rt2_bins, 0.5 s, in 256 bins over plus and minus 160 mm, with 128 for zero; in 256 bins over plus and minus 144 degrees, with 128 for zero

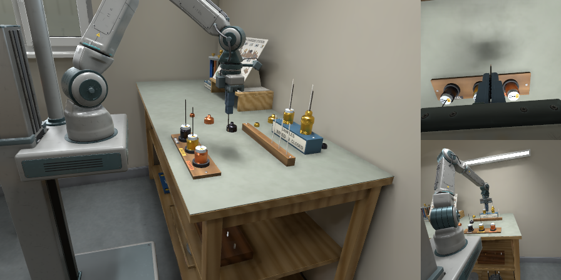R 509 -94 170, 1 1 -100, 6 -100 -1, 2. Base. Camera 215 -931 432, 25 89 -39, 97 -26 2

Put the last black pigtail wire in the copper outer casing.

0 53 82 130 128 128 128 255 128 128 128
